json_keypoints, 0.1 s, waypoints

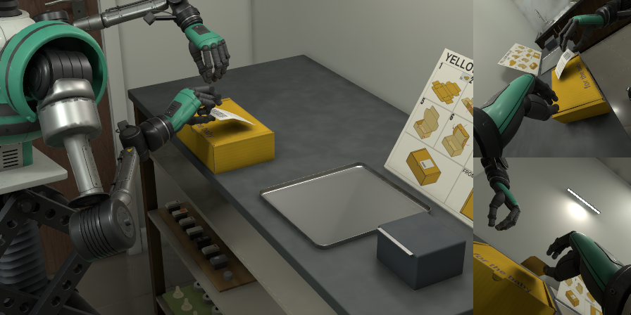R 443 -144 962, 91 -3 -40, 40 5 91, 22, tips 15 27 125, 24 65 125, 6 64 125, -10 41 66, -21 39 60. L 557 24 962, -1 -23 -97, 4 97 -23, 4, tips 15 -37 124, 21 -56 126, 4 -56 125, -12 -57 122, -27 -59 109. Base. Camera -538 -1496 1679, 55 71 -45, 78 -63 -3
{"right": {"points": [332.8, -139.6, 1010.9, 433.9, -144.8, 943.1, 451.1, -142.7, 981.8], "thumb": [15.4, 26.7, 125.3], "index": [23.7, 64.5, 125.4], "middle": [5.8, 63.8, 125.2], "ring": [-10.1, 40.5, 65.8], "little": [-21.4, 39.1, 59.6]}, "left": {"points": [557.6, 51.2, 1078.8, 557.4, 35.8, 959.2, 556.5, 12.4, 964.6], "thumb": [14.9, -37.0, 124.2], "index": [20.9, -56.0, 125.7], "middle": [4.0, -56.1, 125.5], "ring": [-12.2, -57.1, 121.8], "little": [-27.3, -59.0, 109.3]}, "base": [0.0, 0.0, 0.000]}

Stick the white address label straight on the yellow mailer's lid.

{"right": {"points": [340.9, -112.4, 1010.1, 441.3, -125.8, 942.4, 458.6, -124.6, 980.8], "thumb": [15.6, 26.8, 125.3], "index": [23.6, 64.9, 125.5], "middle": [5.8, 63.6, 124.8], "ring": [-10.2, 40.8, 65.2], "little": [-21.0, 39.5, 58.6]}, "left": {"points": [561.3, 33.5, 1077.1, 561.2, 21.0, 957.1, 559.7, -2.9, 962.1], "middle": [4.0, -56.8, 125.8], "ring": [-12.2, -57.5, 121.8], "little": [-27.4, -59.2, 109.3]}, "base": [-0.1, -0.1, 0.000]}
